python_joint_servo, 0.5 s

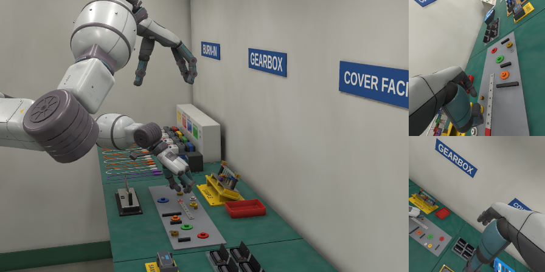R joints 112 59 -48 117 -104 105 -131, 630 -289 540, 0 0 -100, 100 0 0, 119, tips 21 -14 152, 30 130 154, 6 130 155. L joints 81 43 -69 98 58 -47 -12, 790 93 70, 29 7 -95, -48 87 -8, 8, tips 24 -38 134, 26 -78 136, 9 -54 93. Torso joints 473. Base. Camera 266 -1655 691, 32 92 -22, 94 -34 -2
right.servo_j([1.952, 1.036, -0.833, 2.042, -1.811, 1.828, -2.291])
right.gripper.move(0.119)
right.move_thumb(0.021, -0.014, 0.152)
right.move_index(0.030, 0.130, 0.154)
right.move_middle(0.006, 0.130, 0.155)
left.servo_j([1.414, 0.746, -1.206, 1.718, 1.005, -0.819, -0.202])
left.gripper.move(0.008)
left.move_thumb(0.024, -0.038, 0.134)
left.move_index(0.026, -0.078, 0.136)
left.move_middle(0.009, -0.054, 0.093)
torso.move(0.473)
base.move(0.000, 0.000, 0.000)

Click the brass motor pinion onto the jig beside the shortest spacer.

right.servo_j([1.951, 1.037, -0.833, 2.042, -1.810, 1.827, -2.290])
left.servo_j([1.431, 0.649, -1.216, 1.609, 0.944, -0.788, -0.248])
